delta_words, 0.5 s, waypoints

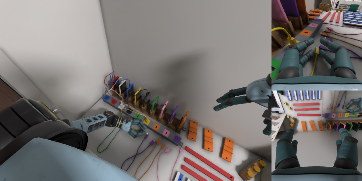R 319 345 188, 0 100 0, -82 0 57, 112, tips 19 -66 131, 19 66 131, -19 66 131, -19 -66 131. L 44 739 295, 93 31 -21, -22 0 -98, 13, tips 19 16 130, 19 -14 130, -19 -14 130, -19 14 130. Base. Camera 772, 0 78 63, 100 0 0

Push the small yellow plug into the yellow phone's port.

R right 0 tipaway 0 L right 2 down 7 away 1 ccw 3 open 6t500502501i500496501m500496502r500504501
